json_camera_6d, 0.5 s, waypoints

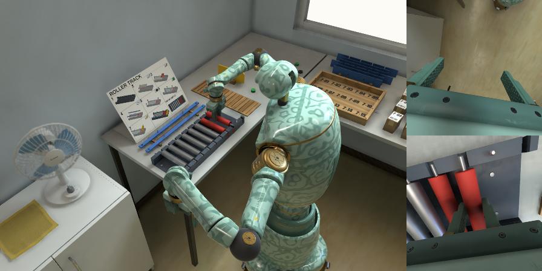R 73 -97 1759, 6 73 68, 63 -56 54, 29. L -77 292 1199, 4 72 69, 82 37 -44, 110. Base. Camera 1998, -5 -73 -69
{"right": {"position": [0.073, -0.097, 1.759], "rotation": [-0.778, -0.393, 0.491, 0.626, -0.560, 0.543], "gripper": 0.029}, "left": {"position": [-0.077, 0.292, 1.199], "rotation": [0.575, -0.585, 0.572, 0.817, 0.372, -0.440], "gripper": 0.110}, "base": [0.000, 0.000, 0.000]}

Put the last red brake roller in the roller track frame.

{"right": {"position": [0.074, -0.085, 1.770], "rotation": [-0.776, -0.392, 0.494, 0.628, -0.557, 0.544], "gripper": 0.000}, "left": {"position": [-0.077, 0.292, 1.199], "rotation": [0.575, -0.586, 0.572, 0.817, 0.373, -0.440], "gripper": 0.110}, "base": [0.000, 0.000, 0.000]}
